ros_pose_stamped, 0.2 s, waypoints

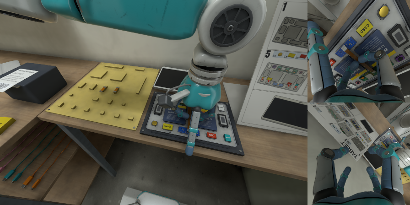R 441 -182 382, 10 -26 -96, 1 97 -26, 60, tips 0 -37 123, 36 0 123, 0 36 123, -36 0 123. L 356 -32 11, -1 0 -100, 1 100 0, 3, tips 0 8 111, 93 0 111, 0 -9 111, -89 0 115. Base. Head 13 46. Camera 156 18 260, 68 16 -72, 22 -97 0
right_pose: {position: {x: 0.4415, y: -0.1817, z: 0.3816}, orientation: {x: 0.000, y: 0.990, z: -0.130, w: 0.052}}
right_gripper: {position: 0.0599}
right_thumb: {thumb_x: 0.0000, thumb_y: -0.0368, thumb_z: 0.1230}
right_index: {index_x: 0.0364, index_y: 0.0000, index_z: 0.1227}
right_middle: {middle_x: 0.0000, middle_y: 0.0364, middle_z: 0.1227}
right_ring: {ring_x: -0.0364, ring_y: 0.0000, ring_z: 0.1227}
left_pose: {position: {x: 0.3563, y: -0.0317, z: 0.0112}, orientation: {x: -0.003, y: -1.000, z: 0.000, w: 0.004}}
left_gripper: {position: 0.0031}
left_thumb: {thumb_x: 0.0000, thumb_y: 0.0078, thumb_z: 0.1113}
left_index: {index_x: 0.0933, index_y: 0.0000, index_z: 0.1112}
left_middle: {middle_x: 0.0000, middle_y: -0.0088, middle_z: 0.1110}
left_ring: {ring_x: -0.0891, ring_y: 0.0000, ring_z: 0.1145}
base: {forward: 0.0000, left: 0.0000, turn_left: 0.000}
head: {pan: 0.227, tilt: 0.797}

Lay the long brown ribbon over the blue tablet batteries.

right_pose: {position: {x: 0.4415, y: -0.1816, z: 0.3817}, orientation: {x: 0.001, y: 0.990, z: -0.130, w: 0.052}}
right_gripper: {position: 0.0597}
right_thumb: {thumb_x: 0.0000, thumb_y: -0.0364, thumb_z: 0.1226}
right_index: {index_x: 0.0368, index_y: 0.0000, index_z: 0.1228}
right_middle: {middle_x: 0.0000, middle_y: 0.0368, middle_z: 0.1228}
right_ring: {ring_x: -0.0368, ring_y: 0.0000, ring_z: 0.1228}
left_pose: {position: {x: 0.3564, y: -0.0317, z: 0.0112}, orientation: {x: -0.003, y: -1.000, z: 0.000, w: 0.004}}
left_gripper: {position: 0.0029}
left_thumb: {thumb_x: 0.0000, thumb_y: 0.0088, thumb_z: 0.1108}
left_index: {index_x: 0.0932, index_y: 0.0000, index_z: 0.1116}
left_middle: {middle_x: 0.0000, middle_y: -0.0093, middle_z: 0.1110}
left_ring: {ring_x: -0.0906, ring_y: 0.0000, ring_z: 0.1140}
head: {pan: 0.224, tilt: 0.795}
